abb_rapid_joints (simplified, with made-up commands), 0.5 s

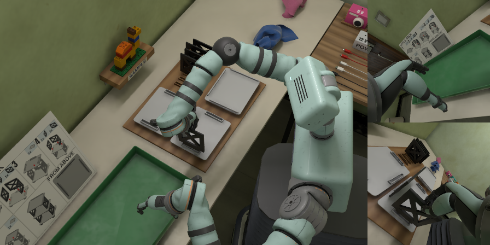R joints 120 27 -109 80 -109 134 -55, 466 -82 153, -12 -5 -99, -35 -93 9, 2, tips 13 33 104, 17 47 105, 4 48 105. L joints 52 75 -13 126 106 -115 89, 483 286 244, 0 0 -100, -100 0 0, 81, tips 13 10 103, 18 -89 104, 3 -90 105. Torso joints 191. Base. Camera 308 810 1478, 11 -57 -82, -98 -21 1
T_ROB_R: MoveAbsJ [120.3,26.6,-108.5,80.0,-108.6,134.5,-54.9], v10, fine, tool0;
T_ROB_R: g_MoveTo 2.3;
T_ROB_R: Set_thumb [13.1,32.6,104.1];
T_ROB_R: Set_index [17.2,47.0,105.4];
T_ROB_R: Set_middle [3.7,48.0,104.7];
T_ROB_L: MoveAbsJ [52.0,75.5,-13.1,125.6,105.8,-115.0,89.3], v10, fine, tool0;
T_ROB_L: g_MoveTo 80.6;
T_ROB_L: Set_thumb [12.7,10.3,103.3];
T_ROB_L: Set_index [17.8,-89.0,104.3];
T_ROB_L: Set_middle [3.5,-89.5,105.2];
Set_torso [191.2];
Set_base [0.0,0.0,0.0];

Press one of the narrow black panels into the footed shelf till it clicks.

T_ROB_R: MoveAbsJ [119.6,26.6,-107.2,83.3,-110.4,132.6,-47.9], v30, fine, tool0;
T_ROB_R: g_MoveTo 0.0;
T_ROB_R: Set_thumb [15.4,45.5,99.1];
T_ROB_R: Set_index [16.8,37.9,101.8];
T_ROB_R: Set_middle [3.8,44.3,103.0];
Set_base [-0.1,0.2,0.0];
